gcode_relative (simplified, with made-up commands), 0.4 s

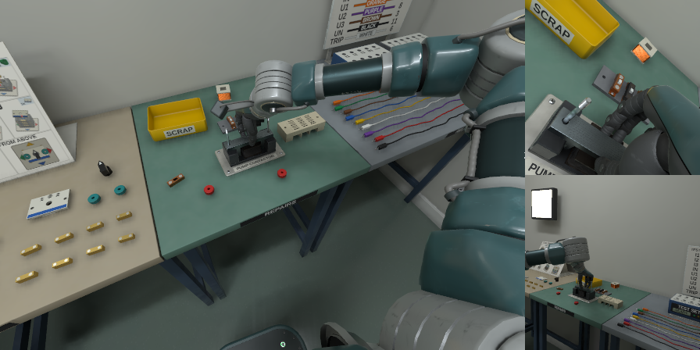R 572 -137 67, 0 0 -100, 99 12 0, 20, tips 15 28 124, 24 64 126, 6 64 125, -10 40 61, -21 40 55. Base. Camera 125 -28 481, 59 -20 -78, -32 -95 0

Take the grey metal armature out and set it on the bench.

G91 G1 X0.4 Y-0.1 Z37.5 A0.0 B0.0 C0.0 S5.8
M100 (middle) 0.3 -0.9 -0.8
M100 (ring) 0.2 0.9 -3.2
M100 (little) -0.6 1.0 -2.4
